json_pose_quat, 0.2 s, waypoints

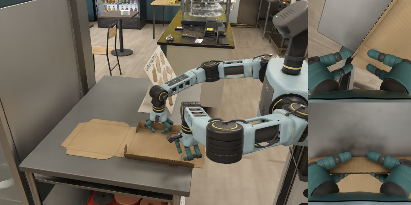R 556 -92 -4, 0 -5 -100, -100 -1 0, 29, tips 19 -23 109, 19 22 109, -19 22 109, -19 -22 108. L 392 140 56, 2 0 -100, 58 -82 1, 29, tips 19 22 109, 19 -23 109, -19 -22 109, -19 23 109. Base. Camera 327 989 771, 20 -85 -48, -97 -23 0
{"right": {"position": [0.556, -0.092, -0.004], "rotation": [0.017, 0.712, -0.702, 0.017], "gripper": 0.029, "thumb": [0.019, -0.023, 0.109], "index": [0.019, 0.022, 0.109], "middle": [-0.019, 0.022, 0.109], "ring": [-0.019, -0.022, 0.108]}, "left": {"position": [0.392, 0.140, 0.056], "rotation": [0.005, 0.953, 0.302, 0.008], "gripper": 0.029, "thumb": [0.019, 0.022, 0.109], "index": [0.019, -0.023, 0.109], "middle": [-0.019, -0.022, 0.109], "ring": [-0.019, 0.023, 0.109]}, "base": [0.000, 0.000, 0.000]}

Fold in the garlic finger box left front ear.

{"right": {"position": [0.556, -0.091, -0.013], "rotation": [0.025, 0.711, -0.702, 0.023], "index": [0.019, 0.023, 0.110], "middle": [-0.019, 0.032, 0.115], "ring": [-0.019, -0.033, 0.115]}, "left": {"position": [0.374, 0.139, 0.013], "rotation": [0.002, 0.956, 0.294, -0.002], "thumb": [0.019, 0.022, 0.110], "middle": [-0.019, -0.022, 0.110], "ring": [-0.019, 0.023, 0.110]}}
